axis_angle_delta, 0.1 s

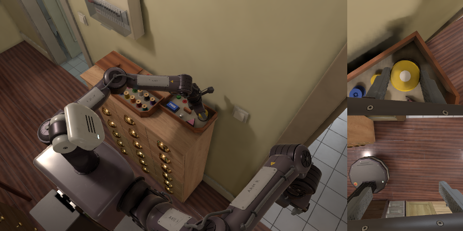R 348 -530 278, 0 0 -100, 0 -100 0, 110. L 649 -75 54, 27 -25 -93, -67 -74 0, 48. Base. Camera -11 -400 1087, 44 35 -83, 59 -80 -2

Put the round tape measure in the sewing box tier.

right position: 0.0 0.1 0.0
left position: 0.0 -0.3 -0.8; rotation: -0.75 -0.15 0.64 0.5; gripper: 4.4
base: 0.0 0.0 0.0
